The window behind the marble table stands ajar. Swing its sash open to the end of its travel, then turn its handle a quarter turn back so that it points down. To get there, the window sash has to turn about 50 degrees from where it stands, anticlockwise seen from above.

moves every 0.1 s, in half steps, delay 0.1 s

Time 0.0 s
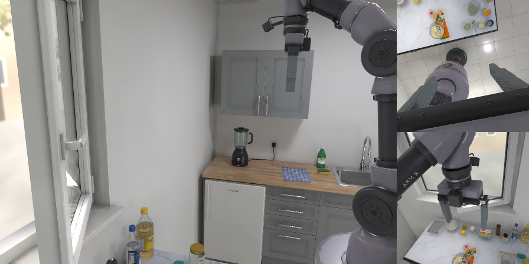C512 R568516471500600500527500596110e607492417

hold
R484504501504492502500
R460510504508482506500
R432516506513474513500
R409520510521468517500
R395524512525466524500
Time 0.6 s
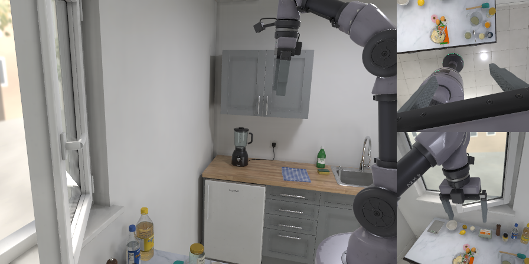C512 R557519472494600507513494599110e606492416

R389528511524466528500
R387528509526468532500
R385528507526470536500
R386528503526472536500
R384530501528474536500
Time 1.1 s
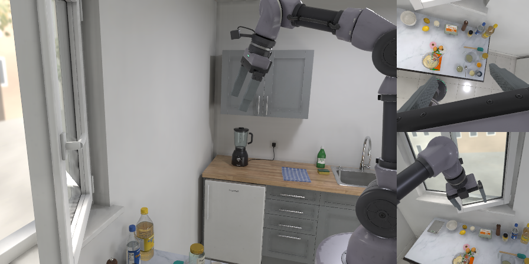C512 R527527474467592523487472595110e608492412

R384530499528476538500
R386528497528476538500
R388528495528478538500
R390528491530478538500
R395528488530480538500
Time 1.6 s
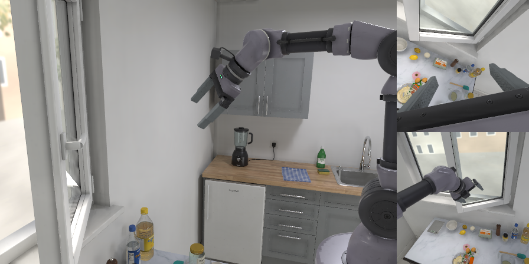C512 R496536474436570533481445581110e609492411

R399528486530484536500
R403528484530486534500
R403528476530486534500
R408526470530490534500
R414526467532494532500
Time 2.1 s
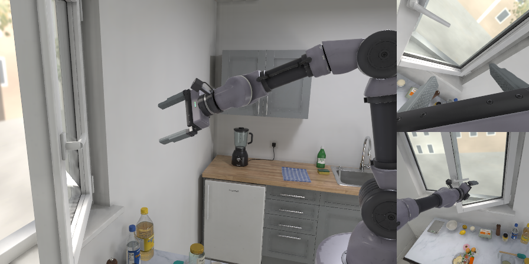C512 R469544470415537537491421561110e599493415

R418528465534496532500
R420528463534496532500
R426528461536496532500
R432528458538498534500
R441528456536500532500
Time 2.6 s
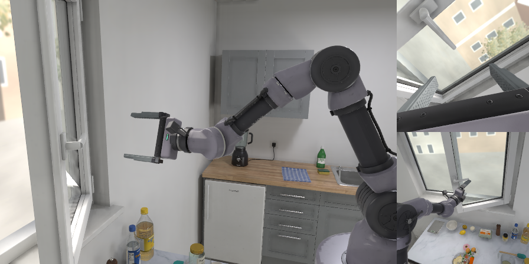C512 R448551460408500540514407533110e575500419

R451528457532500530500
R464524464526500526500
R476518472521500519500
R487510483513500513500
hold
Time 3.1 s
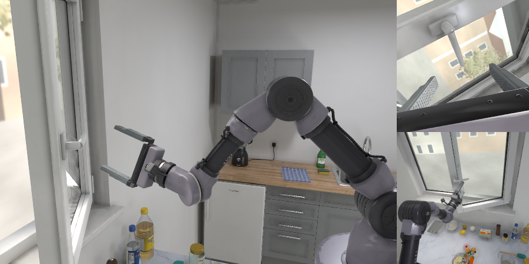C512 R438557451412471537535407511110e552516418

hold
hold
R494500502500500500460
R469492508500500500460
R443482515500500500460
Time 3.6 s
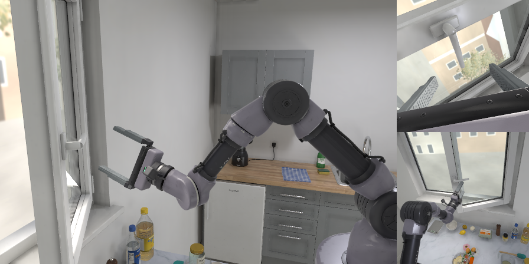C512 R437557451412469537536407509110e550519418

R422476523
R414474525500500498460
R427476522500498498467
R447480515
R467486508
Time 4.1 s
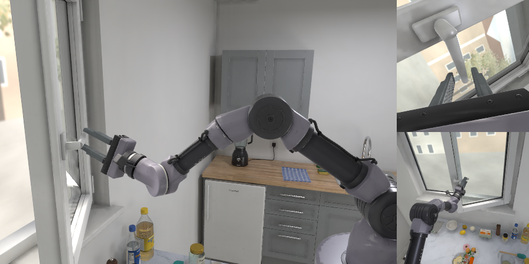C512 R416551457412469537537407509037e543527421

R484492505
R494498502
R498498500
hold
R500500500500500500463
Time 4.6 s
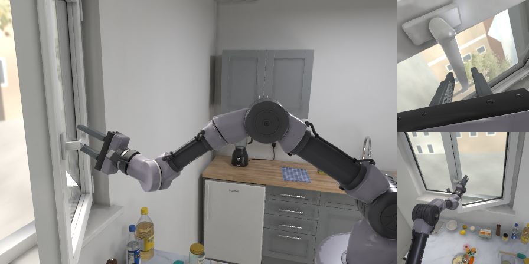C512 R413549458412469536536407509037e541530421

R500500500
hold
hold
hold
hold
hold
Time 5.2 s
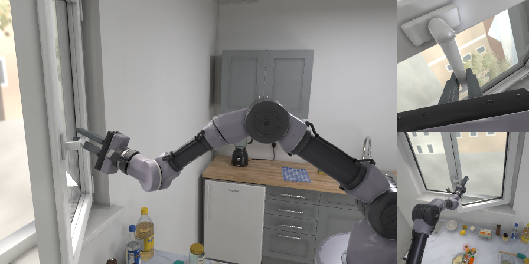C512 R413549458412469536536407510017e541530421

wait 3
R514500505500496500500
R529500510500492500500
R551500519502488500500
R566500528502484500500
R580500539502480500500
R585500545502478500500
